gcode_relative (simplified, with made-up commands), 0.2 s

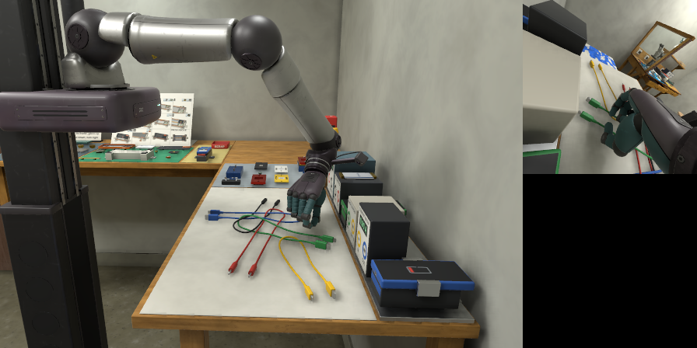R 527 -18 25, -5 -21 -98, -44 -88 21, 5, tips 18 33 106, 18 62 108, 6 44 74, -10 40 66, -21 39 60. Base. Camera 439 -809 377, -3 96 -27, 100 3 0

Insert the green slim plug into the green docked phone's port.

G91 G1 X3.6 Y-1.9 Z0.2 A-0.5 B0.0 C0.0 S5.2
